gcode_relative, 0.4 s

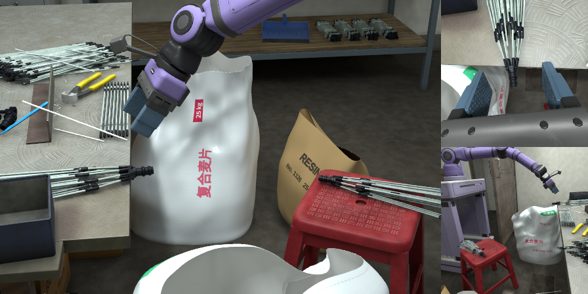R 1127 -60 817, 59 9 -80, 18 -98 3, 69. Camera 1104 1006 1299, -10 -88 -46, -99 12 0

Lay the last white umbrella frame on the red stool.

G91 G1 X12.6 Y9.1 Z-2.2 A1.7 B-2.2 C-2.8 S68.6
